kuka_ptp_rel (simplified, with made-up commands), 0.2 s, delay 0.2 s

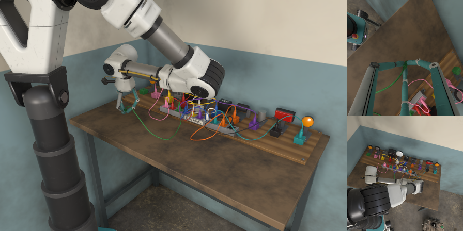R joints 17 47 -64 132 21 -77 86, 395 -107 74, 30 18 -94, 94 -25 25, 7, tips 0 -9 197, 10 6 198, -8 4 198. Torso joints 518. Base. Camera -655 -488 608, 88 13 -46, 14 -99 -1

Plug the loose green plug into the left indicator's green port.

PTP_REL {A1 4.25, A2 -1.05, A3 -1.39, A4 -1.56, A5 2.67, A6 -0.94, A7 -7.81}
GRIP(5.9)
